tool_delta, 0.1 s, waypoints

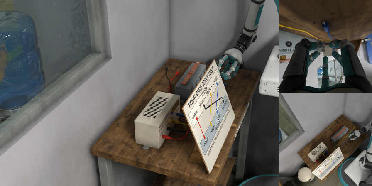R 379 992 1820, -61 60 -51, -8 -68 -72, 42, tips 0 -29 147, 28 -9 147, 17 23 147, -17 24 147, -27 -9 147. Base. Camera 1069, -2 51 86, 100 5 0

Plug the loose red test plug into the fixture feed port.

R474508493504470518501t500499501i500500500m500500500r500500500l499500500 B500500499
